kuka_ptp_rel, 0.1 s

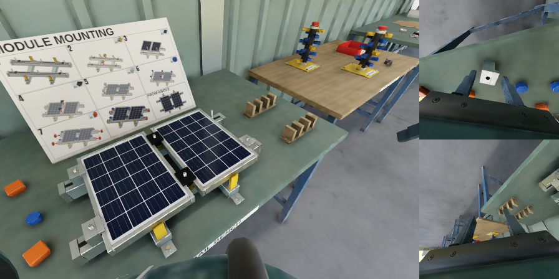R joints 62 79 -41 124 78 -88 39, 439 -351 261, 51 0 -86, -2 100 -1, 60. L joints -53 52 71 70 79 -103 -126, 85 682 42, 8 -28 -96, 96 29 -1, 56. Torso joints 394. Base. Head 8 43. Camera 111 12 507, 72 11 -68, 15 -99 0

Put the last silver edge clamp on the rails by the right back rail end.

L: GRIP(16.1)
